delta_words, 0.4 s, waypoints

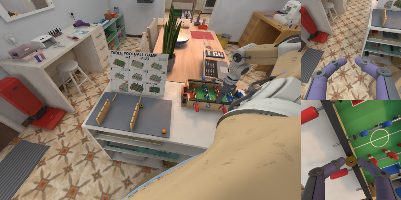R 425 554 497, 0 100 0, 56 0 83, 22, tips 0 -19 146, 0 19 147. L -544 438 -26, -7 64 76, 100 0 9, 17, tips 0 17 146, 0 -17 146. Base. Head -40 48. Camera 654, 0 74 67, 100 0 0

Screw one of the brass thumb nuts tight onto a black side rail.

R right 0 ccw 42 open 10t500495500i500505500 L right 0 tipaway 0 open 1t500500500i500501500 B500500500 E502500
